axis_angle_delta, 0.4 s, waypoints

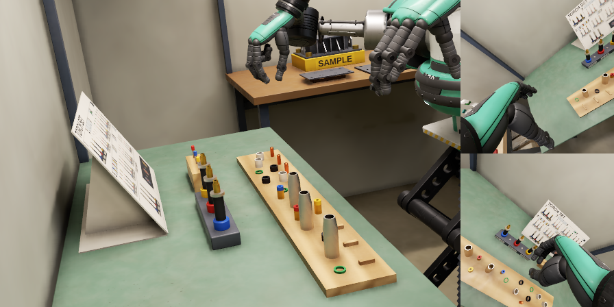R 478 -41 282, 0 0 -100, 100 4 0, 15, tips 15 32 125, 23 62 125, 6 62 125, -10 40 66, -22 39 60. L 390 416 342, 0 -2 -100, -100 2 0, 96, tips 15 12 123, 21 -106 124, 4 -106 125, -13 -107 122, -28 -104 102. Base. Camera 774 1107 519, -15 -93 -32, -97 20 -12

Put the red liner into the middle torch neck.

right position: 0.0 0.0 0.0; gripper: 1.5; thumb: 0.0 0.0 -0.1; index: 0.0 0.0 0.0; middle: 0.0 0.0 0.0; ring: 0.0 0.0 0.1; little: 0.0 0.0 0.0
left position: 9.6 -7.6 -8.6; rotation: -0.21 0.00 -0.98 19.5
base: 0.0 0.0 0.0
